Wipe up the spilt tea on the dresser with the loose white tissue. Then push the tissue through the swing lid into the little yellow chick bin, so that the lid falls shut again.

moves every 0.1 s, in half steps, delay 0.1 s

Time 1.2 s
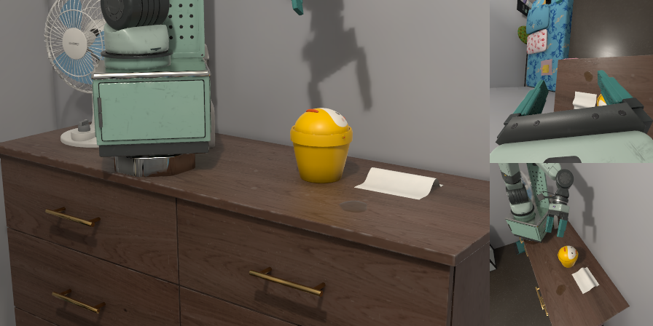C515 R539529653508574433416541535094e463445693

hold
R503502499500498500500
R512510499501494503500
R529526496504484506500
R548544496505474509500e537516473
R564562495506464512500e550524468
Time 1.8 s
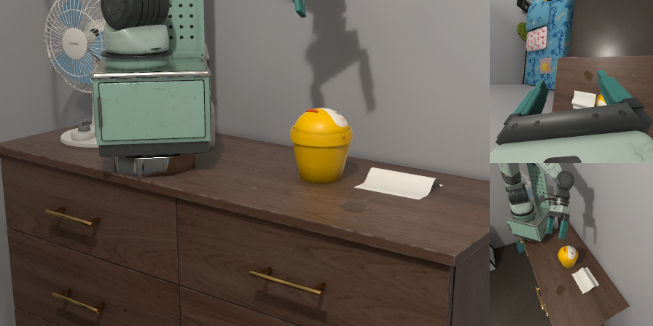C515 R543533652511575435412538529094e468447690

R578580499508454517500e564534462
R584598504507446519500e575544458
R587616512506438520500e584554462
R585630522505434522500e589564467
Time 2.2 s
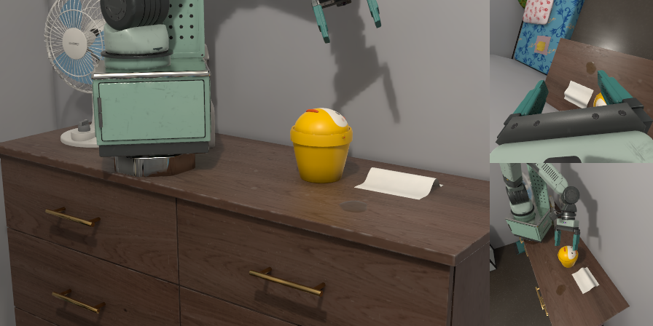C515 R559550653522580444404526500094e483456682

R578642530504430524500e592572473
R564642537503430521500e586574483
R553644543501430521500e582578490
R539632545500436520500e572574497
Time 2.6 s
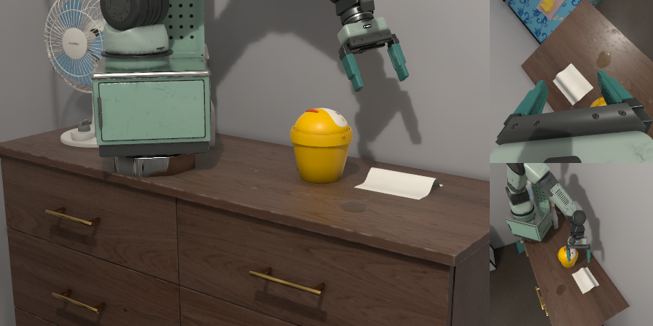C515 R574579659531586459412511454094e501471678

R525620545500442518500e563570503
R513596537500454513500e548556505
R505578531501464512500e537546506
R503548521501478507500
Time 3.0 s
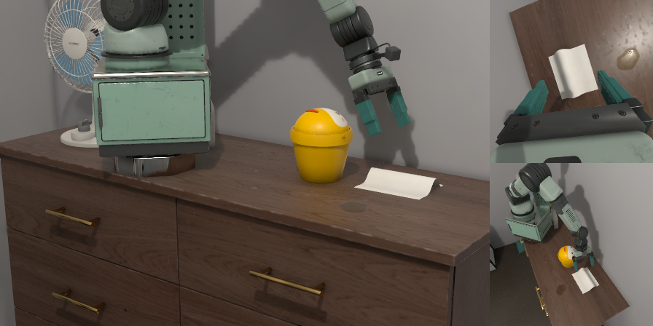C515 R578602667534590472434501425094e512483679

R500522509501490503500
R501506503500496500500
R500500500
hold
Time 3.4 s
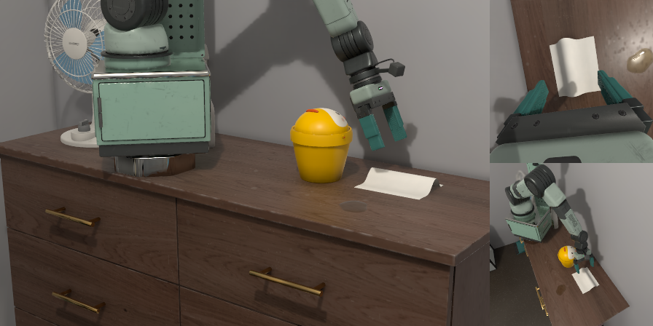C515 R578606669534591474440500420094e513485679

R500500500500500500474
R506520496
R518546491500500500460
R522562486500500500471
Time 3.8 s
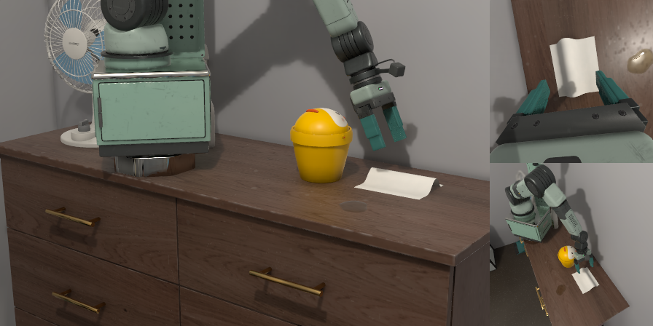C515 R579609669534591475440500420073e515489678

R522564486
R517556488
R513550491
R509532495
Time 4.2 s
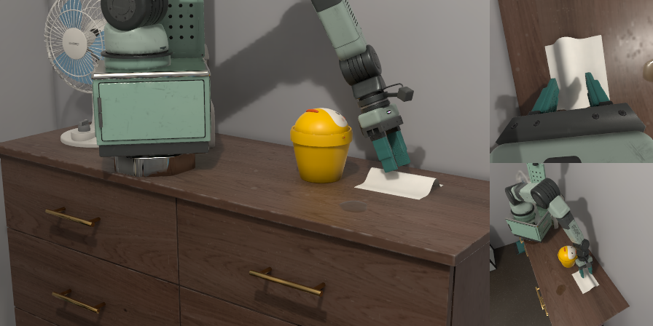C515 R583621666534591475440500420051e520500677

hold
hold
R501498498500500500460
R501500498500500500460
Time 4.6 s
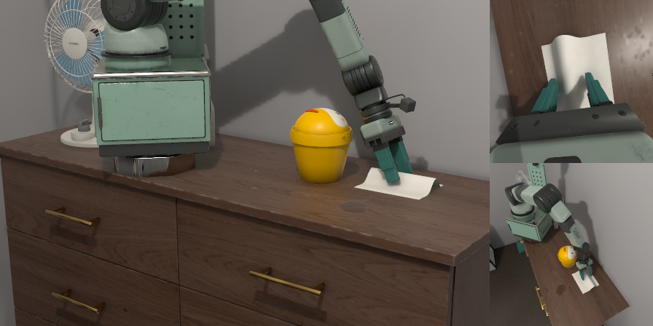C515 R584624666534591475440500420051e521502677

R500500500500500500460
R499500502500500500490
R500498500500500500490
R500500500500500500490
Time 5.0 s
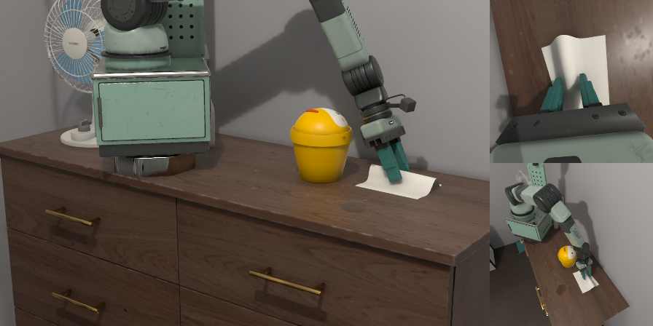C515 R584624666534591475440500420032e521502677

R500500500500500500490
R500500500500500500491
R500500500500500500490
R500500500500500500491
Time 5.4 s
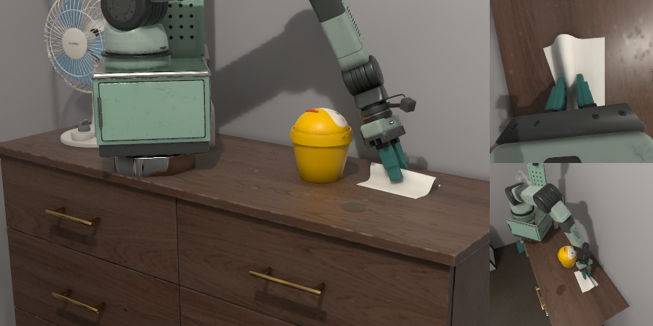C515 R584624666534591475440500420011e521502677

R500500500500500500495
hold
hold
hold
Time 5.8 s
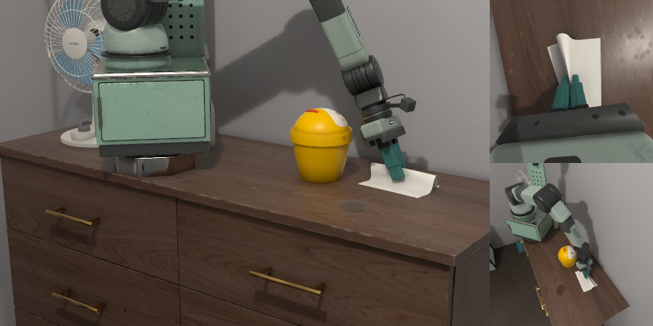C515 R584624666534591475440500420007e521502677

hold
hold
hold
hold
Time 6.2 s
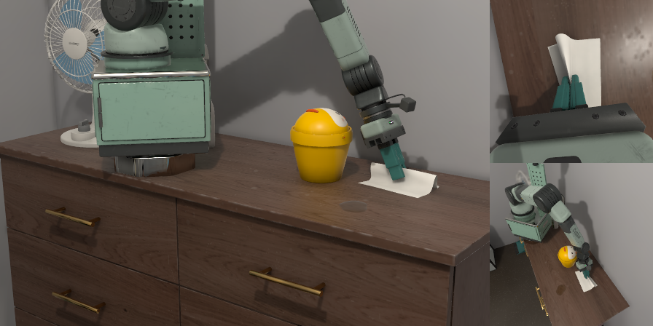C515 R584624666534591474440500420006e521502677

hold
hold
R494488493504510502500
R489478486507522503500
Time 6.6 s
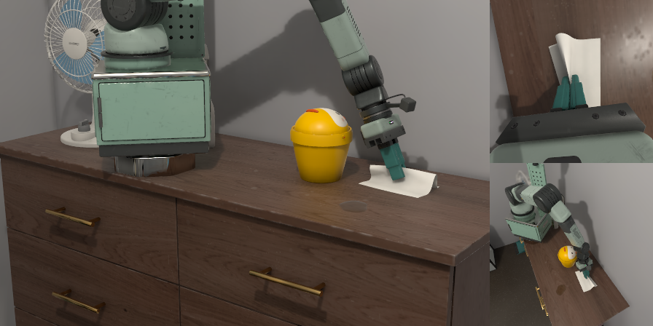C515 R584624666533591474440500420006e520501676

R483470479509530504500
R476472475511534505500
R472478471513536506500
R468488469513536506500
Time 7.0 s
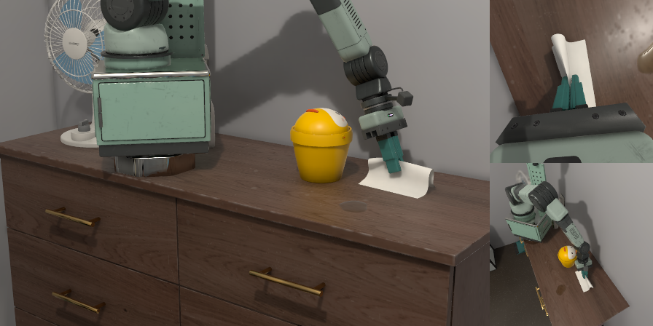C515 R580618661525593474423503436006e516497670

R464500468513536506500
R463506467513538506500
R462510464513538506500
R463510465512538508500
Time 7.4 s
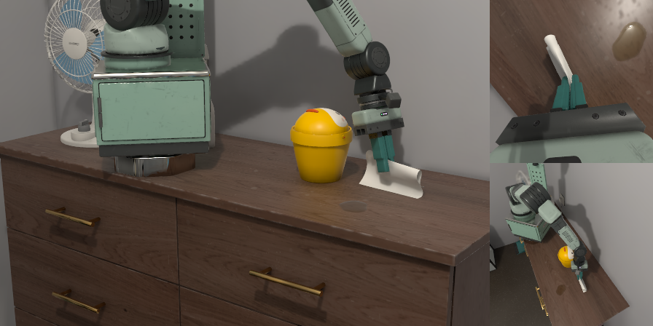C515 R573618655515596478409505458006e512498663

R463510465512538508500
R463508467513536506500
R461508466513536506500
R464508468511536505500
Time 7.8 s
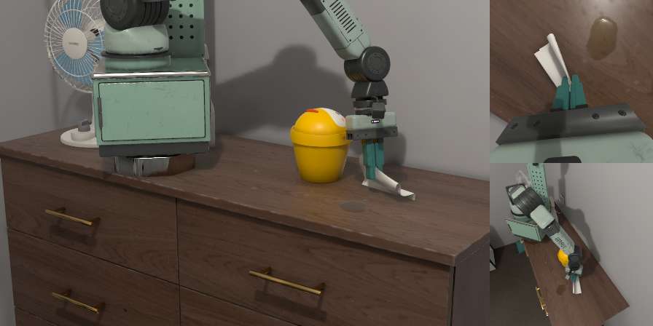C515 R565620647505599484401503484006e508500656

R473508474509530504500
R480506482507520503500
R489502490505510503500
R495500496502504501500
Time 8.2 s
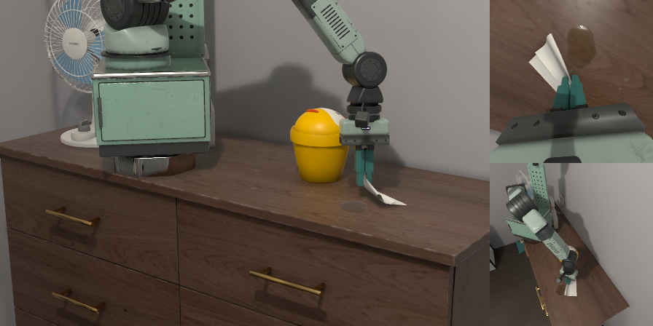C515 R560621643500599489400500503006e505502651

R500500500
hold
hold
hold
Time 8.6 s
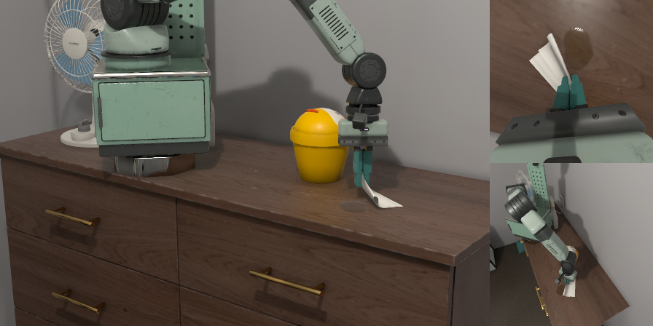C515 R560621642500599490400500503006e505502651

hold
hold
R500504500
R500518500504500500500
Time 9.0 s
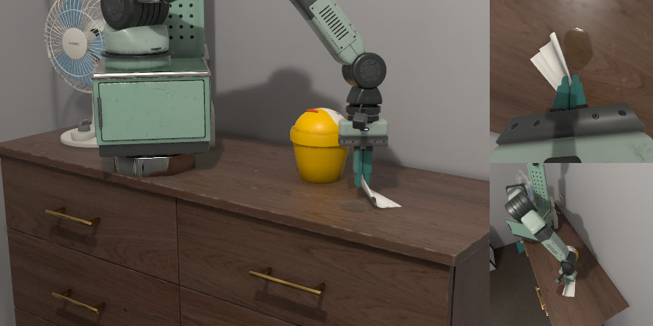C515 R560621642500599490400500503006e505502651

R500532496511500501500
R499532479511500501500
R497522459507500499500
R497510441
